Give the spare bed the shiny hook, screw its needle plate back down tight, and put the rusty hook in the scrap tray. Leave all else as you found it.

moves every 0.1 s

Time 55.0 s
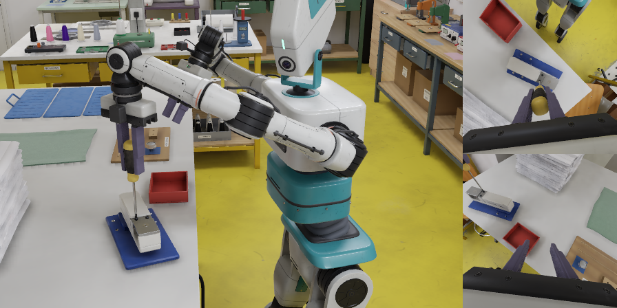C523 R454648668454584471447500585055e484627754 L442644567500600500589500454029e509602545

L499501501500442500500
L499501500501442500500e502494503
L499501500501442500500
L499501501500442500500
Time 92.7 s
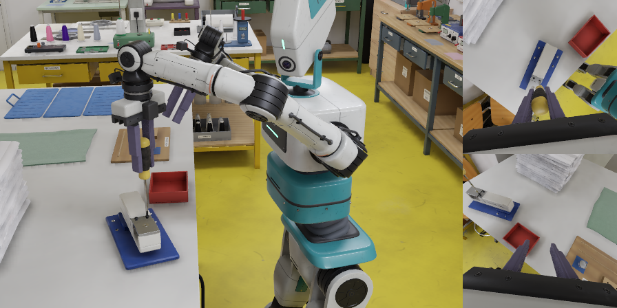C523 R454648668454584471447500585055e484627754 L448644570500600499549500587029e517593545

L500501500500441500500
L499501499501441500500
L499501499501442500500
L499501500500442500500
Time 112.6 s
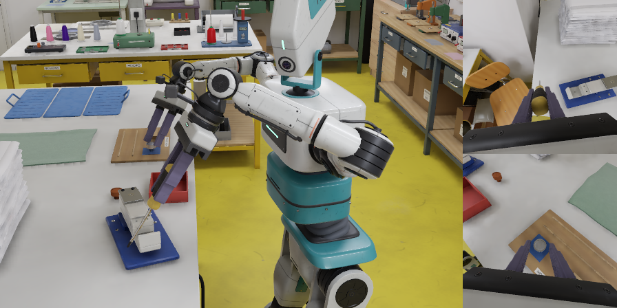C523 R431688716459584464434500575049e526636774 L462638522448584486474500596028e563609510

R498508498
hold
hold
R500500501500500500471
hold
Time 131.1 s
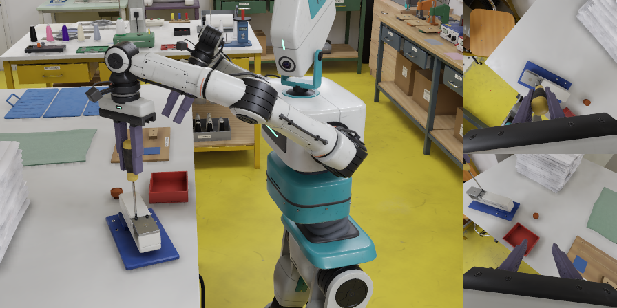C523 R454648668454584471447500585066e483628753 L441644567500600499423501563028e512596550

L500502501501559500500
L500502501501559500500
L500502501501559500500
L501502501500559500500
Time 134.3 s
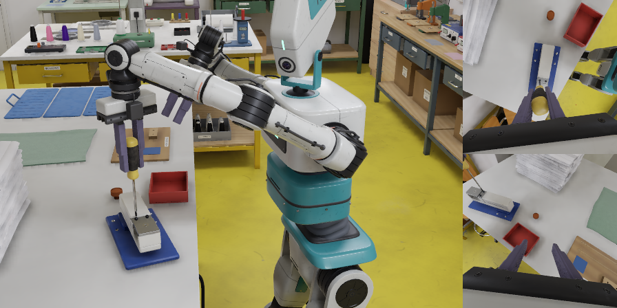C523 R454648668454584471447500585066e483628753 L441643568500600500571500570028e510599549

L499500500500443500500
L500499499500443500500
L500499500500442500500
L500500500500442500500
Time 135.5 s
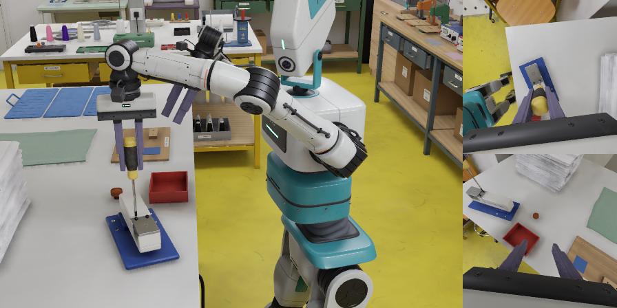C523 R454648668454584471447500585066e483628753 L442643567500600500403500476028e514591553

L500500500501447500500
L500504500500467500500
L500507500500492500500
L500506500500522500500
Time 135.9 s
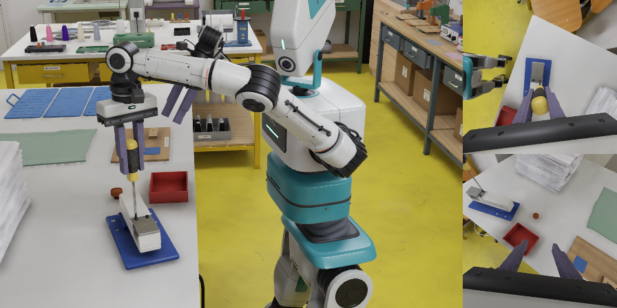C523 R454648668454584471447500585066e483628753 L442644567500600500416500445028e514590554

L500502500500546500500
L499502500500556500500
L499502500500559499500
L499502500500559500500
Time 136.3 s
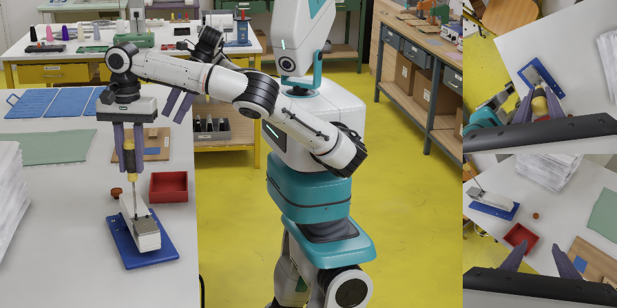C523 R454648668454584471447500585066e483628753 L441644567500600499403500525028e513593551

L500502500501559500500
L500502500501559500500e498505496
L500502501500559500500
L500502501500559500500
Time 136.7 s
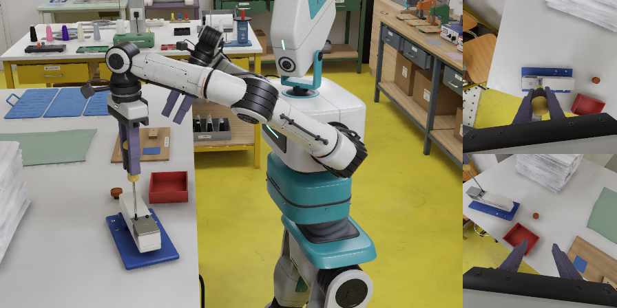C523 R454648668454584471447500585066e483628753 L441644567500600499458500591028e512596549

L500502500500559500500
L500502500500559499500
L500502500500559499500
L500502500500558500500
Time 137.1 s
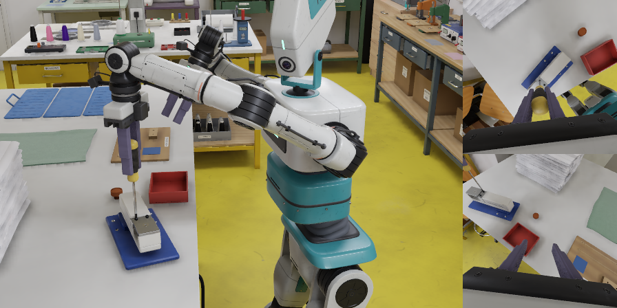C523 R454648668454584471447500585066e483628753 L441644568500600499533501595028e511599548

L501502500500558500500e499504496
L501502500500559500500
L500502500500559499500
L500502500500559499500
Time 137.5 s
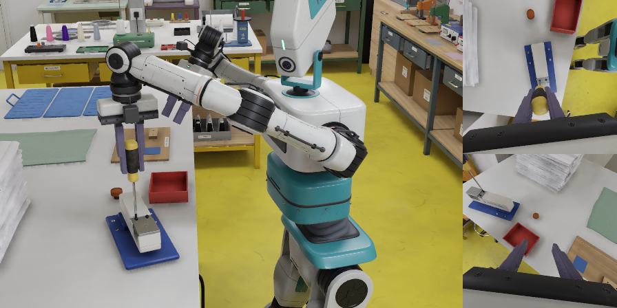C523 R454648668454584471447500585066e483628753 L442644568500600499597500525028e510601547

L500502500500559500500
L501502499500559500500
L500502499500559500500e499503497
L500502499500559499500
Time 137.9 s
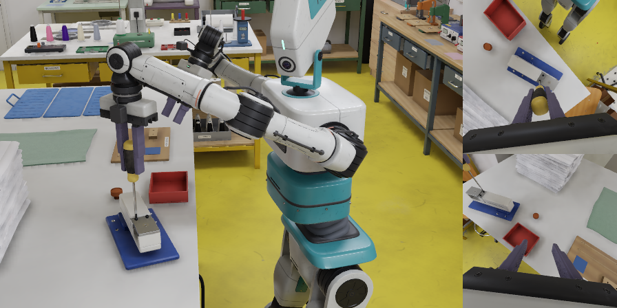C523 R454648668454584471447500585066e483628753 L442644568499600500587500450028e509603545

L500502499500554499500
L500502500500534500500
L500502500500513500500
hold
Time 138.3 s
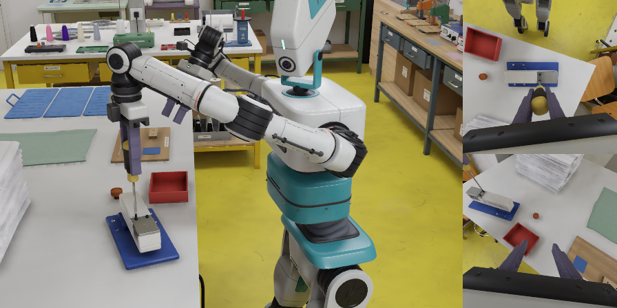C523 R454648668454584471447500585066e483628753 L442644567500600500550500413028e509604545

hold
L500498500500496499500
L500494500500488500500e503491506
L500494500500470500500e505488506
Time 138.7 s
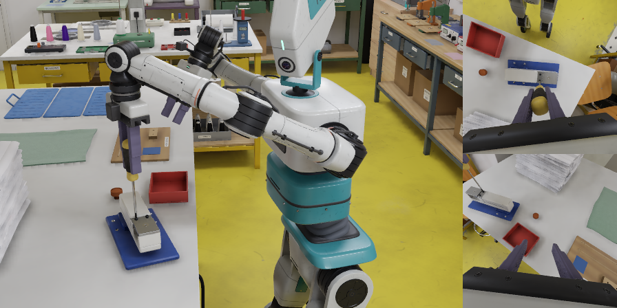C523 R454648668454584471447500585066e483628753 L442643567500600499561500421028e509602546

L500496501500452500500e504491505
L499499501501445500500e503494502
L499500500501443500500
L500500500500443500500
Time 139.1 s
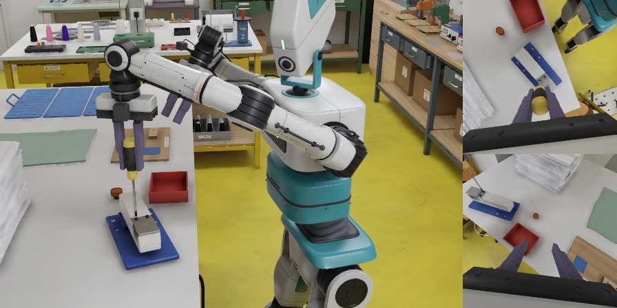C523 R454648668454584471447500585066e483628753 L442643567500600500600500492028e510599548

L500500501500443500500
L499500501500443500500
L499500499500442500500
L500499499500442500500e504493504
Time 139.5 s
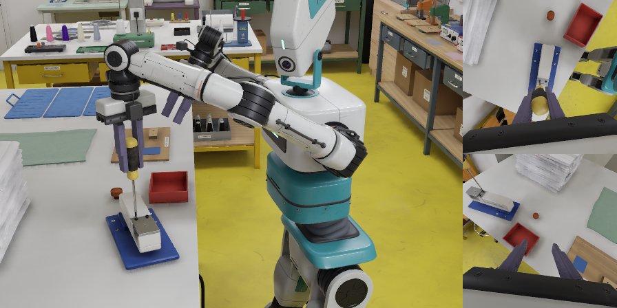C523 R454648668454584471447500585066e483628753 L441643568500600500571500571028e511598549

L500499500500443500500
L499499500500443501500
L499500499500443501500
L500500499500443500500
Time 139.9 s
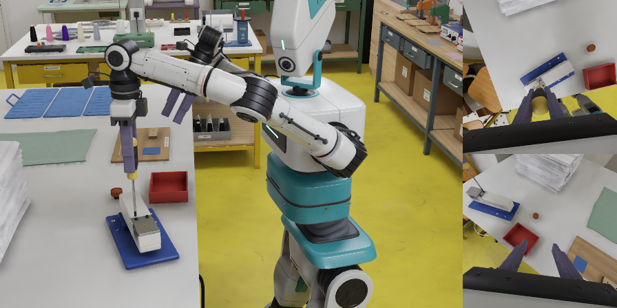C523 R454648668454584471447500585066e483628753 L441643567500600500492500600028e512595550

L501500499500442500500
L500499500500442500500
L500499500501443500500
L500500500501443500500
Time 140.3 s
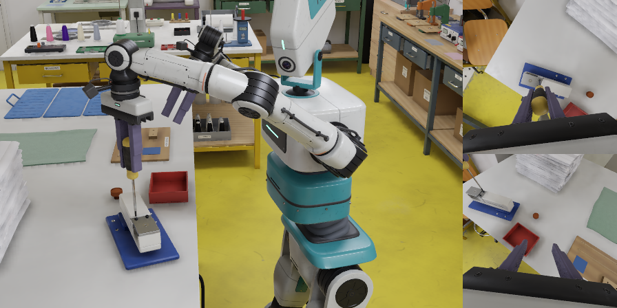C523 R454648668454584471447500585066e483628753 L441643567500600500419500559028e513593552

L501500499500443500500
L501500500500443499500e503493508
L501500501500443499500
L500499500500442500500e504491510
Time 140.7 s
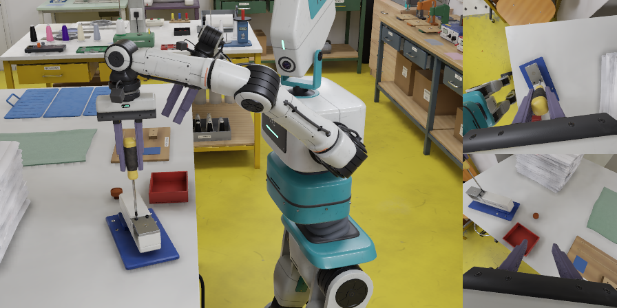C523 R454648668454584471447500585066e483628753 L442643567500600500401500487028e514591554

L500500499500446500500
L501504500500467500500
L500507500500492500500
L500505500500522500500
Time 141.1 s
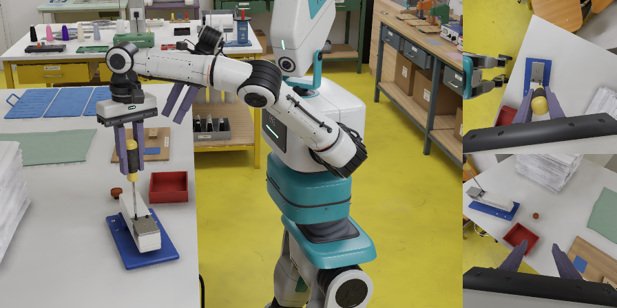C523 R454648668454584471447500585066e483628753 L442644567500600500417500445028e515589556

L500502500500546500500
L499502500500557500500
L499502500500559500500
L499502500500559500500e498505494
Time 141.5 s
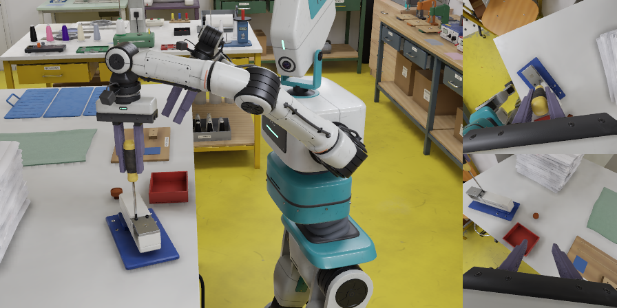C523 R454648668454584471447500585066e483628753 L441644567500600499401500514028e514591553

L500502500500559500500
L500502500500559500500
L499502500500559500500
L499502500500558499500
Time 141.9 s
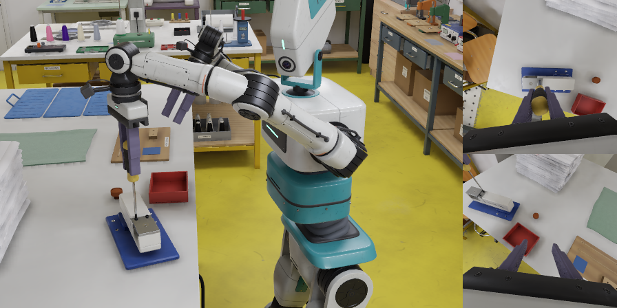C523 R454648668454584471447500585066e483628753 L441644567500600499458500591028e513594551

L500502500500558500500
L500502500500559500500e499505495
L500502500500559500500
L500502500500559500500
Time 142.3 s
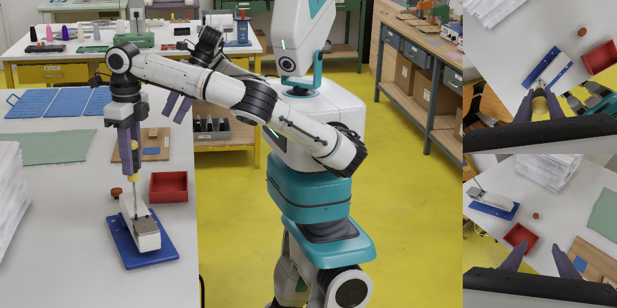C523 R454648668454584471447500585066e483628753 L441644568500600499543501591028e512596549

L500502500500559500500
L500502500500559500500
L500502500500559500500e498504498
L500502500500559500500
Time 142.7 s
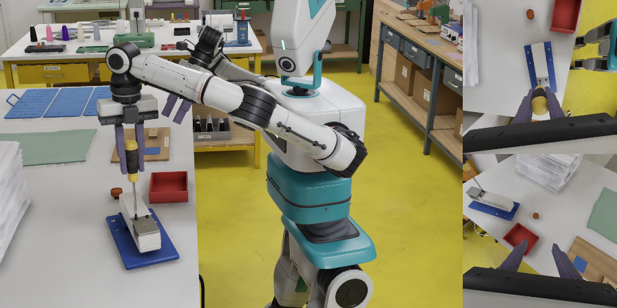C523 R454648668454584471447500585066e483628753 L442644568500600500597500525028e511599547

L500502500500558500500
L500502500500558500500
L500502500500559500500
L500502499500559500500
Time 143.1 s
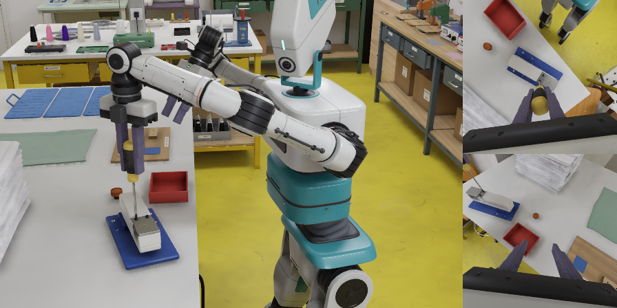C523 R454648668454584471447500585066e483628753 L442644568500600499581500441028e510601546

L500502499500555499500
L500502499500535499500
L500502500e501499500
L500502500500502500500
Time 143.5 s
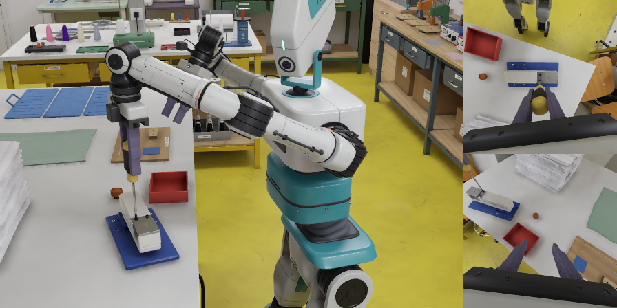C523 R454648668454584471447500585066e483628753 L442644567500600500550500414028e509602546

hold
L500501500
L500498500500496500500
L500494500500489500500
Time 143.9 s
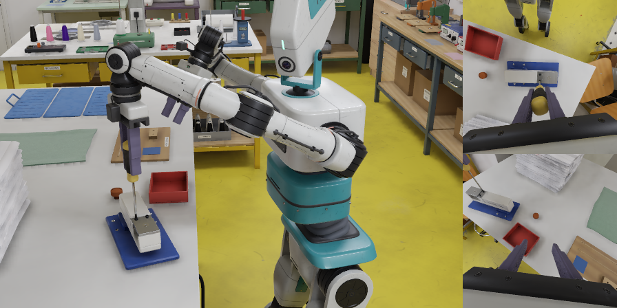C523 R454648668454584471447500585066e483628753 L442644567500600500554500416028e509602546

L500494500500471500500
L500497501500452500500
L499499501501444500500
L499500500501443500500
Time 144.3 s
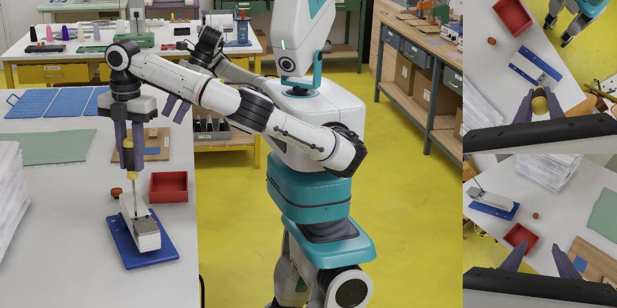C523 R454648668454584471447500585066e483628753 L442643568500600500596500471028e510601547

L500500500500443500500e503493503
L500500500500443500500
L499499501500443500500
L499500500500443500500
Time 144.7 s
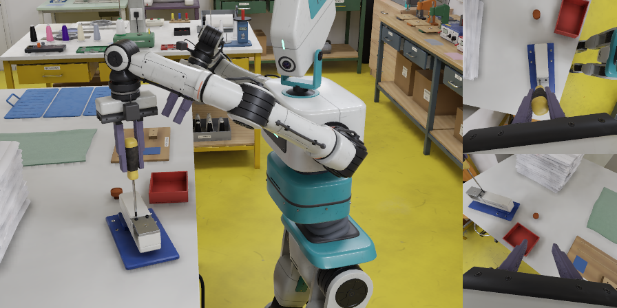C523 R454648668454584471447500585066e483628753 L441643568500600500584500554028e510598549

L499500500500443500500
L500499499500442501500e504493503
L500499499500442501500
L500500500501443500500
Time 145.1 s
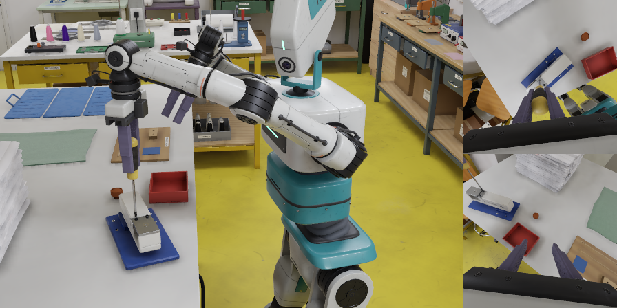C523 R454648668454584471447500585066e483628753 L441643567500600500514500599028e512596550

L500500500501443500500
L500500499500443500500
L500499499500443500500e503492506
L500499500500442500500
